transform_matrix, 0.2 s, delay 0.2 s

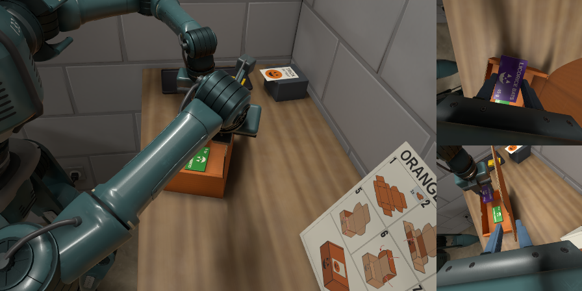R 513 44 245, 0 67 -74, 100 -4 -4, 28. L 421 271 113, -1 14 -99, 100 3 -1, 51. Base. Camera 552 -490 660, -8 75 -65, 99 14 4
right matrix: 0.052 0.999 -0.002 0.513 0.743 -0.037 0.669 0.044 0.668 -0.036 -0.743 0.245; gripper: 0.028
left matrix: -0.027 1.000 -0.011 0.421 0.990 0.029 0.136 0.271 0.136 -0.007 -0.991 0.113; gripper: 0.051
base: 0.000 0.000 0.000

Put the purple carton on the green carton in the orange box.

right matrix: 0.052 0.999 -0.003 0.513 0.742 -0.037 0.669 0.043 0.668 -0.037 -0.743 0.245
left matrix: 0.007 1.000 -0.009 0.428 0.991 -0.005 0.134 0.193 0.134 -0.010 -0.991 0.110; gripper: 0.048
